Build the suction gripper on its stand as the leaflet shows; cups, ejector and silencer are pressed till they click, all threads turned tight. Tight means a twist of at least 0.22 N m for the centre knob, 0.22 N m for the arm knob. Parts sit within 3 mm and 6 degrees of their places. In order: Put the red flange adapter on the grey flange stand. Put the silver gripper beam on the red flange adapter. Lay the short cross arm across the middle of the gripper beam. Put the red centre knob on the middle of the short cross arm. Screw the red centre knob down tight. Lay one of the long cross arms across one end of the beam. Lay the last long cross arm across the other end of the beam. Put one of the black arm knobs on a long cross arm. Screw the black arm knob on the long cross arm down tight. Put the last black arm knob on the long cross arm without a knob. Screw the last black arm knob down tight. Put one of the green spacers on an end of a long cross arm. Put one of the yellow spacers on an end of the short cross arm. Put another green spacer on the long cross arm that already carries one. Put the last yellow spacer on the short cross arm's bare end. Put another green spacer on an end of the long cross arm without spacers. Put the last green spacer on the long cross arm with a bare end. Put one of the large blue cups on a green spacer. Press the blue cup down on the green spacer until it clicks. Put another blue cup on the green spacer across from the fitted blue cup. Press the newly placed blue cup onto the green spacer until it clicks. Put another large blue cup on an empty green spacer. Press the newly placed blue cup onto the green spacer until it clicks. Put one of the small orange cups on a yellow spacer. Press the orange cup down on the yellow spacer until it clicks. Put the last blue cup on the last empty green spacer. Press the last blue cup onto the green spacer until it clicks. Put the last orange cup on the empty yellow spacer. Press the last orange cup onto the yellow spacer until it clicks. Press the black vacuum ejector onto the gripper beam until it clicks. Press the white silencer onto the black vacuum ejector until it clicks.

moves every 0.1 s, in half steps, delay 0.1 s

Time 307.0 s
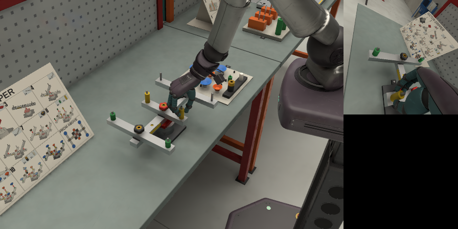C541 R506693479500600500404500471016t514531624i524562625m507561625r490543556l478541551e543562454

Ri499504500m500504500r500498507l501498506
Rr500499504l500499503
Rr500500504
Rr500500502l500500502
Rr500500502
Rr500500502
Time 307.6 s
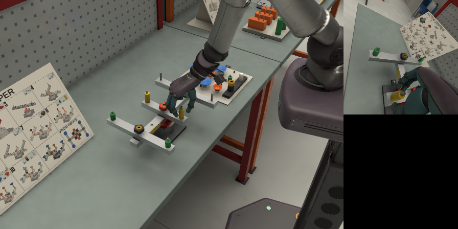C541 R506693479500600500404500471029t515525624i523569625m507569625r490541563l478539556e543562454

Rl501500502
Rr500499501
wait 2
R502466502e526474496
R504436506e552450498
R506424525500508500500
R510434549500518500500
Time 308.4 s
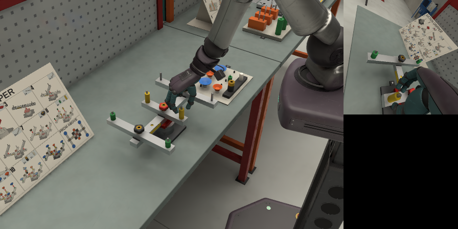C541 R506687479499600500404499471029t515525624i523569625m507569625r490540566l479539560e546559454

R514458583500530500500
R515478610500540500500
R518496626500546500500
R520508632500550500500e473522542
R521516636500550500500e462532545
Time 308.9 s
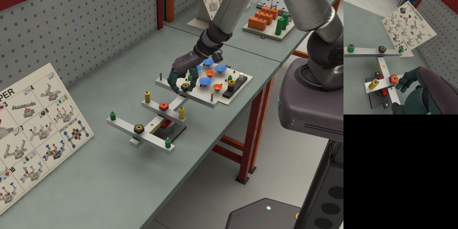C541 R508681497500600500400500493029t515525624i523569625m507569625r490540566l479539560e551554459

R519522636500550500500e458538547
R521526636500550500500
R519530636500550500500
R520534634500550500500
R520538634502550500500
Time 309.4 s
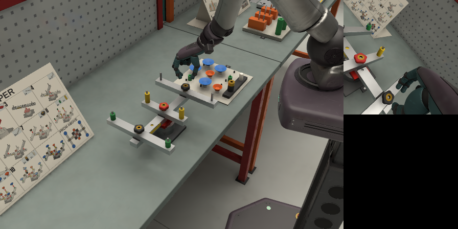C541 R512686523500600499404500527029t515525624i523569625m507569625r490540566l479539560e544561470

R520544634502550500500e461562561
R520548634502550500500e461566563
R520554634502550500500e465572567
R520560630500550500500e470576572
R520570624500548500500e472584572
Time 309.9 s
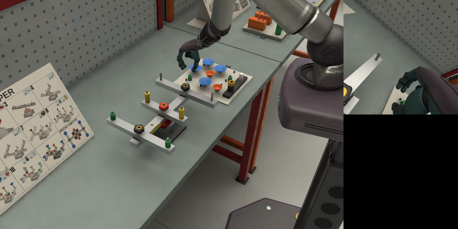C541 R515695550500600500418500558029t515525624i523569625m507569625r490540566l479539560e537572483

R517578616502544500500
R513584589502534500500
R509584561502524500500
R506562531
R505534514
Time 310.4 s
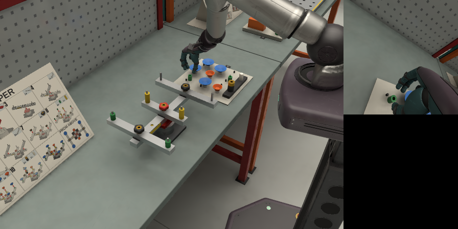C541 R517711569500600499435501576029t515525624i523569625m507569625r490540566l479539560e532588496

hold
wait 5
R500500498
hold
hold
R502520496
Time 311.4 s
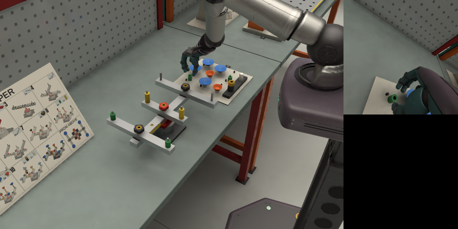C541 R518714570500600500436500577029t515525624i523569625m507569625r490540566l479539560e531593497

R502538496t500505500i500495500m500495500
R504538496
R502524498i500495500m500495500
Rt500504500i500495500m500495500
Ri500495500m500495500
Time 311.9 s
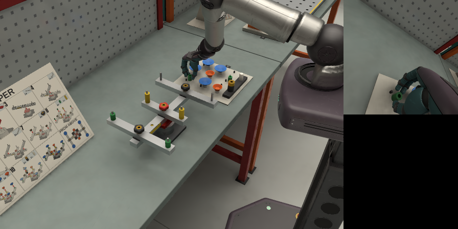C541 R518719569500600500436500577019t515529624i523564625m507564625r490540566l479539560e529598497

Rt500504500i500495500m500495500
Rt500504500i500495500m500494500
Rt500499500i500495500m500499500
Ri500494500
Rt500506498i500498499m499497498
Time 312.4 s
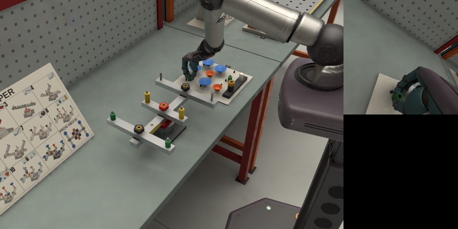C541 R518719569500600500436500577012t515531625i524557626m507559626r490540566l479539560e529598497

Rt501512497i499498498m499494497r500501498l500500498
Rt501510498i499500499m499495499r500500497
Rt501509498i499498499m500495499r500500497l500500497
Ri499496499m500495498r500500497
Rr500500497l501501498
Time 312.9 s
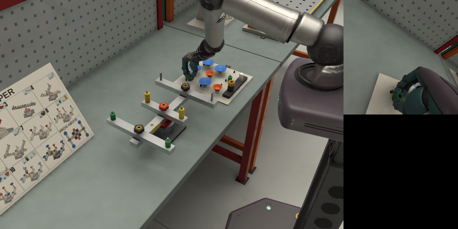C541 R518719569500600500436500577010t515533624i524557626m506558626r490540563l479539557e529598497

Rm500494497r500500497l501501498
Rt501509497r500500497l501501498
Rl500500498
Rt500510497r500501497l500500498
R502494500l500500498
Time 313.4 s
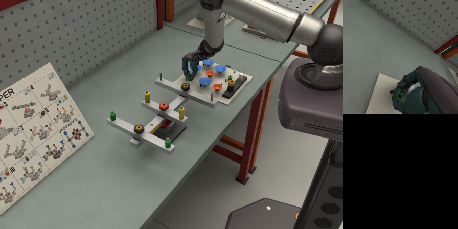C541 R518719569500600500436500577010t515532624i523557626m507558626r490540559l479540554e529598497

R502472498i499496498l500501498e504478494
R498444496t501511497i499495498r499501499e511452487
R483422481500502502500l500501499
R467414461500504500500m499494497r499501499
R451412440500506500500r500501499
